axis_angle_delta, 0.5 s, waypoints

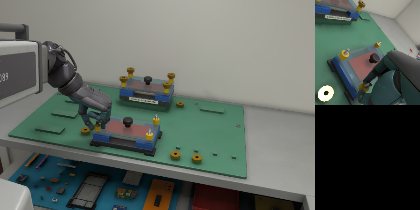R 579 -141 67, 0 0 -100, 17 -98 0, 0, tips 16 32 122, 16 62 122, 7 33 73, -8 29 67, -17 31 59. Base. Camera -166 -246 536, 88 -7 -47, -5 -100 5

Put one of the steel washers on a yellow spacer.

position: 0.0 0.1 1.6; gripper: 0.8; thumb: 0.0 -0.5 0.0; index: 0.0 0.6 0.0; middle: 0.0 0.0 0.6; ring: -0.1 0.1 0.4; little: -0.1 0.1 0.4
